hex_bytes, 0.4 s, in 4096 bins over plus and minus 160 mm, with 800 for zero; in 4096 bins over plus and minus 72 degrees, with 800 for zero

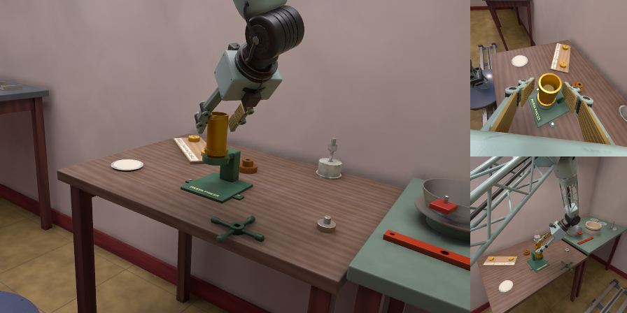R -27 249 1031, -31 70 64, 90 -1 44, 79. Camera 1198, 2 31 95, 100 -7 0

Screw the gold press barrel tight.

8507F87C49BB56B4F88C8
